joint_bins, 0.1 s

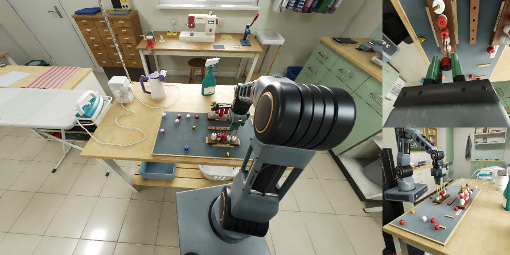R joints 19 8 118 0 54 -96, 414 -120 159, 0 0 -100, 98 -22 0, 22. Torso joints 510. Base. Camera 15 154 672, 63 -10 -77, -16 -99 0

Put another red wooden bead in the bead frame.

128 129 129 128 126 128 0 128 128 128 128
